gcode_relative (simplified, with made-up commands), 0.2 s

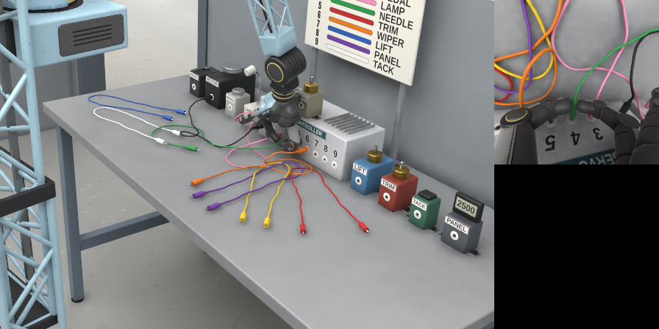R 775 -1 35, 24 22 -95, 7 97 24, 5, tips 0 -19 158, 30 126 156, 0 10 159, -30 126 155. Camera -595 -1159 866, 65 61 -45, 70 -72 4

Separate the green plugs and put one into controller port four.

G91 G1 X6.9 Y-1.5 Z1.1 A0.0 B0.0 C0.0 S0.0
